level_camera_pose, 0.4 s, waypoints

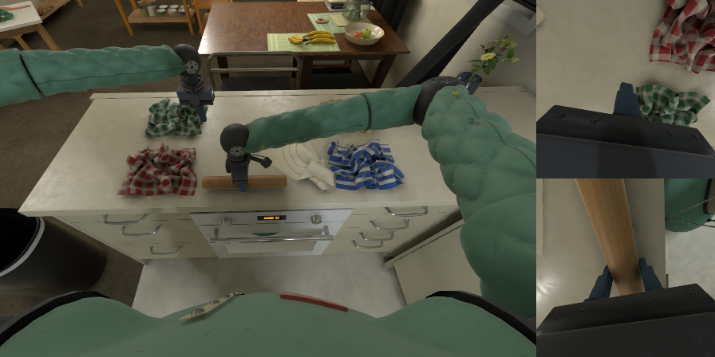R -86 637 424, 0 100 0, 2 0 -100, 45. L -240 540 647, 0 100 0, -100 0 0, 0. Base. Head 0 55. Camera 1581, 0 82 57, 100 0 0
R479659356500600500502500400045 L440635412500600500400500500000 B500500500 E500500

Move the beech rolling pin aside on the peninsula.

R479661356500600500502500400035 E499499
